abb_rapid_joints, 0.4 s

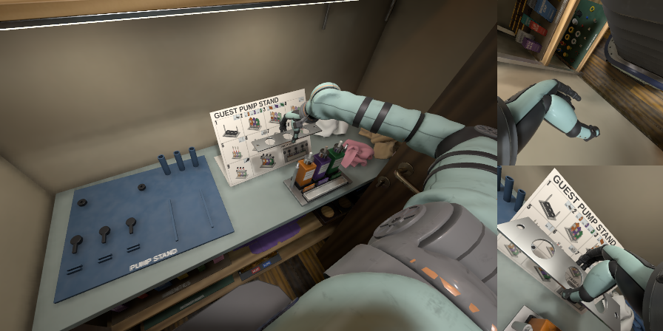R joints 17 83 -18 104 81 -64 51, 465 -452 1045, 1 2 -100, 100 -10 1, 47, tips 13 8 104, 21 68 105, 6 68 105. L joints -38 8 -3 86 10 -45 1, 24 325 612, -48 23 -85, -86 5 50, 39, tips 13 -4 104, 12 -75 105, 6 -36 62. Torso joints 352. Base. Head -31 46. Camera 76 -44 1482, 57 -36 -74, -52 -85 2
T_ROB_R: MoveAbsJ [16.5,82.7,-17.9,104.2,81.4,-63.8,50.9], vmax, fine, tool0;
T_ROB_R: g_MoveTo 47.3;
T_ROB_R: Set_thumb [13.1,8.3,104.4];
T_ROB_R: Set_index [20.5,68.2,105.2];
T_ROB_R: Set_middle [5.6,68.1,104.9];
T_ROB_L: MoveAbsJ [-38.1,7.6,-3.4,85.9,10.0,-44.8,0.8], vmax, fine, tool0;
T_ROB_L: g_MoveTo 39.0;
T_ROB_L: Set_thumb [13.1,-4.0,104.1];
T_ROB_L: Set_index [12.3,-75.1,105.2];
T_ROB_L: Set_middle [5.5,-36.3,62.1];
Set_torso [352.0];
Set_base [0.0,0.0,0.0];
Set_head [-31.4,46.0];

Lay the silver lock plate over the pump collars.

T_ROB_R: MoveAbsJ [-14.3,94.8,1.3,100.6,95.0,-44.8,29.4], vmax, fine, tool0;
T_ROB_R: g_MoveTo 32.2;
T_ROB_R: Set_thumb [13.8,22.3,102.8];
T_ROB_R: Set_index [19.9,61.0,104.5];
T_ROB_R: Set_middle [5.3,60.8,103.4];
T_ROB_L: MoveAbsJ [-37.9,7.7,-3.4,85.4,10.0,-44.5,0.8], vmax, fine, tool0;
T_ROB_L: g_MoveTo 39.2;
T_ROB_L: Set_index [12.3,-75.2,105.2];
Set_torso [353.3];
